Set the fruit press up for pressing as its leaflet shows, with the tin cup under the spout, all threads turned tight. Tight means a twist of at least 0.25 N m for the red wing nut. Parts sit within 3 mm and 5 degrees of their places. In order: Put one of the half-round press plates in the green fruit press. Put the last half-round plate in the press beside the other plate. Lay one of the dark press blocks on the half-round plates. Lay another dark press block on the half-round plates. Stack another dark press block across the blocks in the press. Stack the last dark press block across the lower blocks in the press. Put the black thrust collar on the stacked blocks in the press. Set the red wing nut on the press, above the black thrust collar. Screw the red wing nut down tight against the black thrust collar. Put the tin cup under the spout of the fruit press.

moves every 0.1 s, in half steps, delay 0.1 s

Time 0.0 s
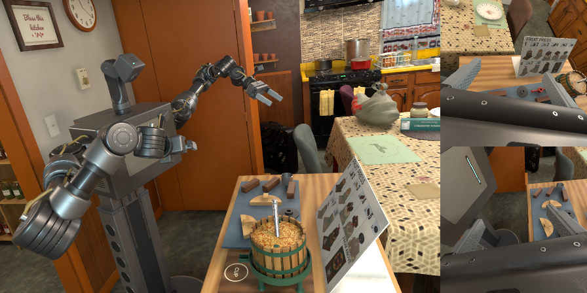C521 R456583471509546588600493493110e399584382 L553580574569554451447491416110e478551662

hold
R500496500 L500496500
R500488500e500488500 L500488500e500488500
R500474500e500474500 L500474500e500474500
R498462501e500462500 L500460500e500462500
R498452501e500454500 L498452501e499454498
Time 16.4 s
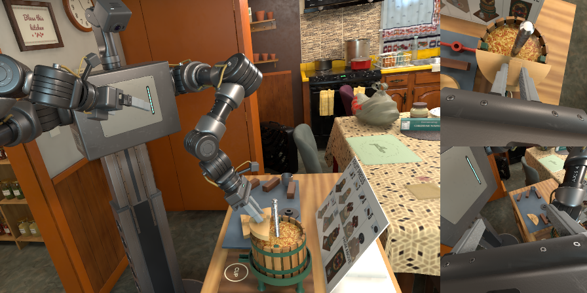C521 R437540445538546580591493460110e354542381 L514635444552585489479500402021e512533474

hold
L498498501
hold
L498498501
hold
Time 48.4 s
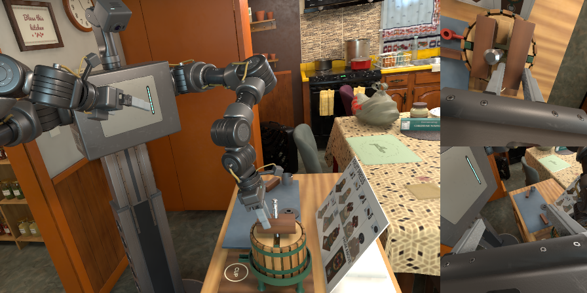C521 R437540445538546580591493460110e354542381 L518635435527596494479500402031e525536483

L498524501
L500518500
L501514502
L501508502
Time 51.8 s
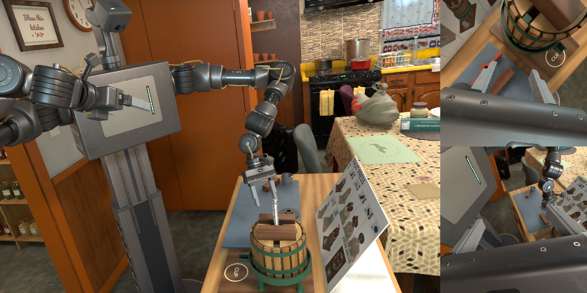C521 R437540445538546580591493460110e354542381 L523649483511589457403500476058e554553553

L505554556493540499500
L506556558491540500500e484530594
L506558563491538500500
L506560563494536501500
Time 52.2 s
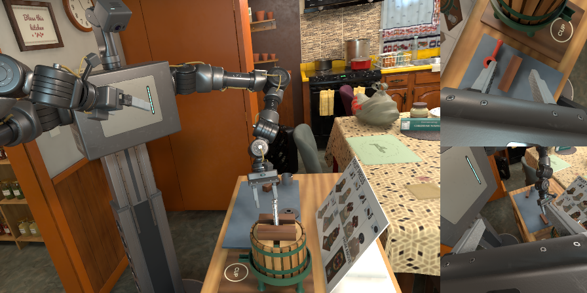C521 R437540445538546580591493460110e354542381 L524661495499587451400500503058e551559572

L503560553494530501500
L501556536496520500500
L500548518498512501500
L499532503
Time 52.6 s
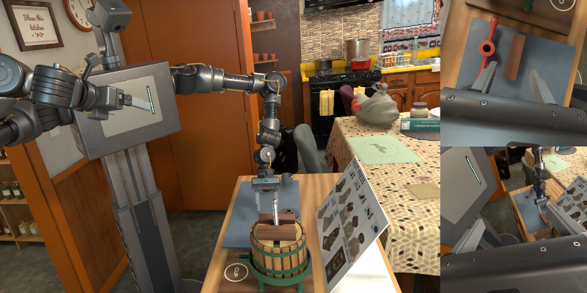C521 R437540445538546580591493460110e354542381 L525672503490586449402500519058e549563575

L499514498500502500500
L497502499
hold
hold
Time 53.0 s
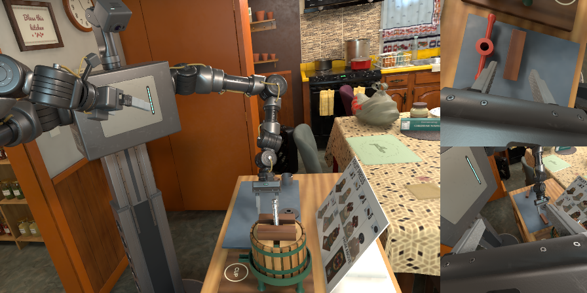C521 R437540445538546580591493460110e354542381 L524674503490586449402500520058e549565574

L500516496
L499534489
L497548486
L498548483500500500486
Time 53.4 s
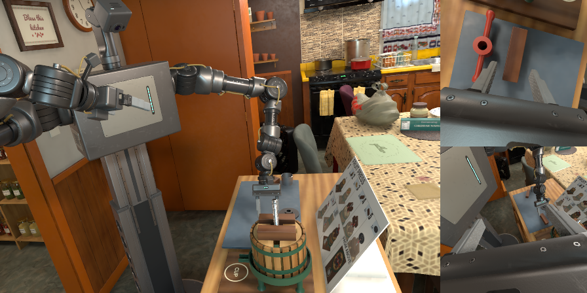C521 R437540445538546580591493460110e354542381 L524679502490586449402500520058e549567572

L498540488
L498528492
L498514496
hold
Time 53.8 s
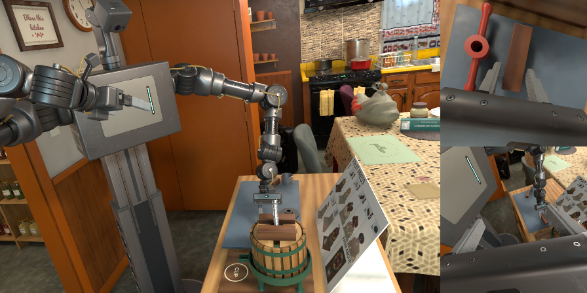C521 R437540445538546580591493460110e354542381 L524686500490586449402500520044e547574566

hold
L501500502500500500460
L501500502500500500460
L500500500500500500460
L500500500500500500461
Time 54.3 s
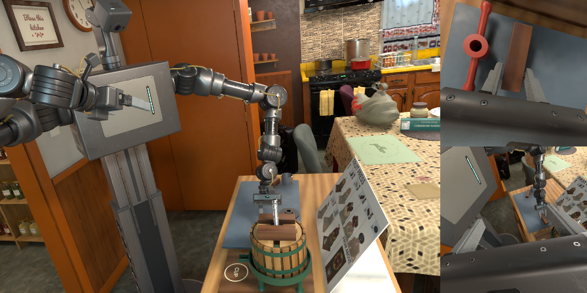C521 R437540445538546580591493460110e354542381 L524686500490586449402500520032e547574566

hold
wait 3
L501482502
L502460504
L507438501e514452522
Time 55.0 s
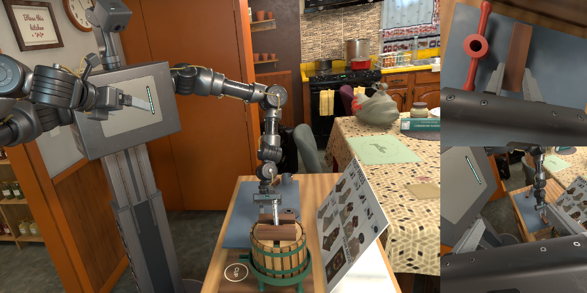C521 R437540445538546580591493460110e354542381 L524684500490586449402500520031e548572568

L517422493
L526412482
L534406471
L539406462
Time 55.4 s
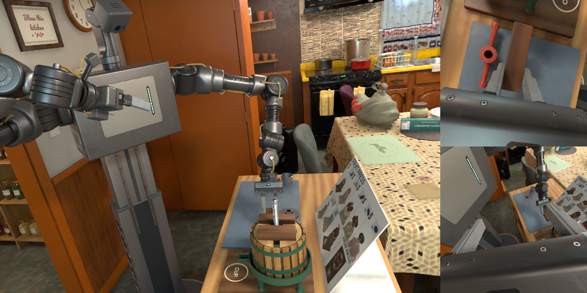C521 R437540445538546580591493460110e354542381 L527671499490586449402500520031e550563572

L539406459
L536408456
L535410455e508454489
L533414447500502500500
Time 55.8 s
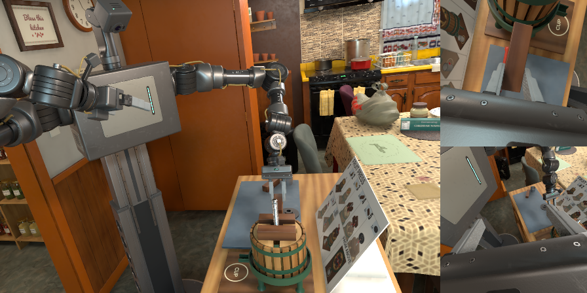C521 R437540445538546580591493460110e354542381 L535651490490586449402500520031e552552574

L531418439
L527426427
L521434419
L513446409
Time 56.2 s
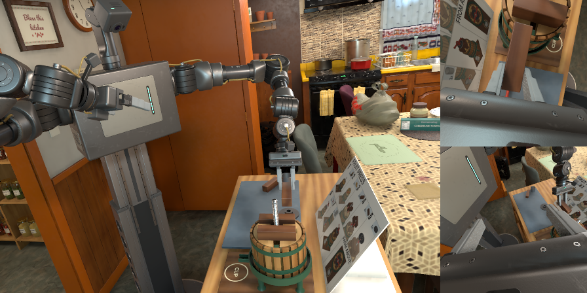C521 R437540445538546580591493460110e354542381 L542633476489586449402500521031e554543564

L502458402
L491474396e502484397
L483486398499500498500
L472500417
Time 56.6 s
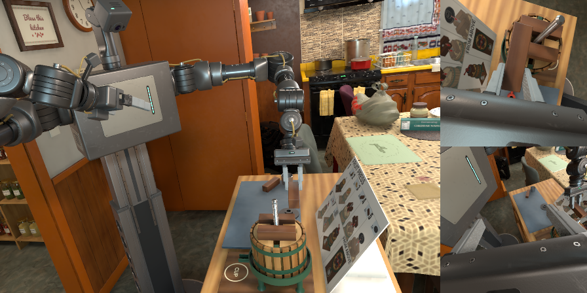C521 R437540445538546580591493460110e354541381 L542625456489586450402500521031e555540545

L466512439
L469520467
L476522488
L487514498
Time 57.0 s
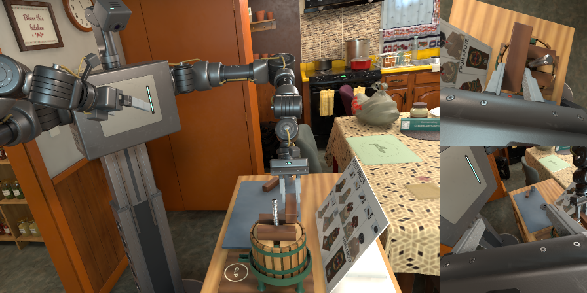C521 R437540445538546580591493460110e354541381 L536628444490586450402500521031e553543535

hold
L498500501
hold
hold
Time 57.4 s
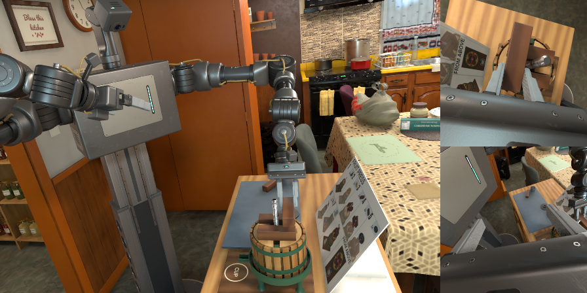C521 R437540445538546580591493460110e354541381 L535629444490586449402500521031e553543535

L493506504
L488514507501500502500
L489520506
L494520501
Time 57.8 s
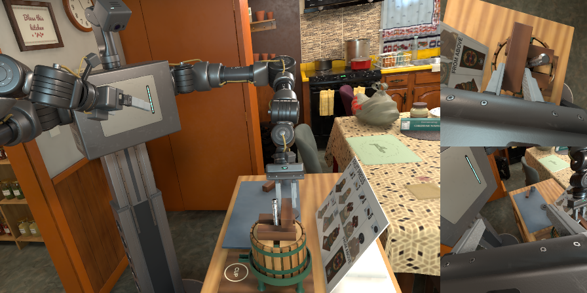C521 R437540445538546580591493460110e354541381 L533631445489586450402500521031e553545535

L497520499
L500514500
L500506500
hold
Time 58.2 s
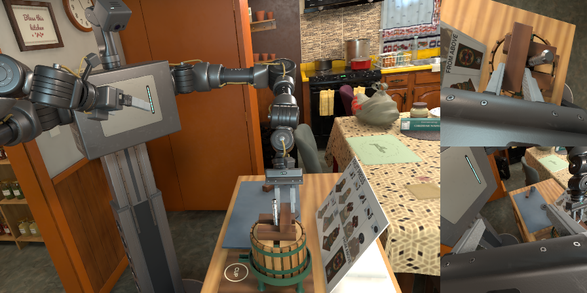C521 R437540445538546580591493460110e354541381 L533635445489586450402500521031e553547534

hold
hold
L500500500502500499511
hold
hold
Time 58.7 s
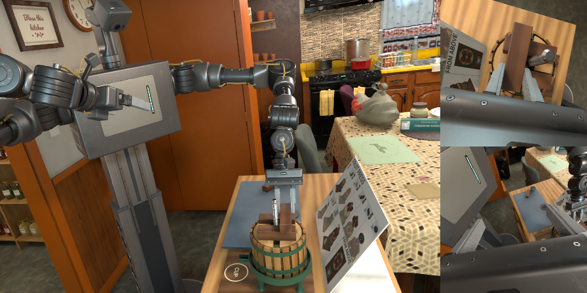C521 R437540445538546580591493460110e354541381 L533635445489586450402500521042e553547534

hold
L500490504
L501472511
L505466522501494502500
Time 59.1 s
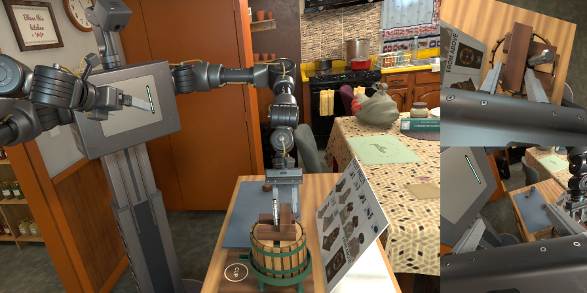C521 R437540445538546580591493460110e354542381 L533634446489586450402500521042e553546534

L506474537507486505500
L506496551513476507516
L506518554515470508500
L506538555516466510500
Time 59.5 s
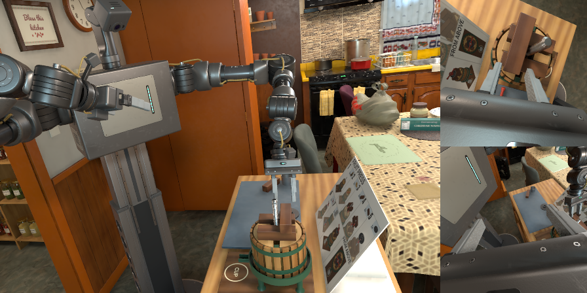C521 R437540445538546580591493460110e354542381 L534630454492589454400496509047e554543540

L506540554516466510500e501508511
L506538555515466508500e501504511
L505538556515466508500
L505538556516466505500
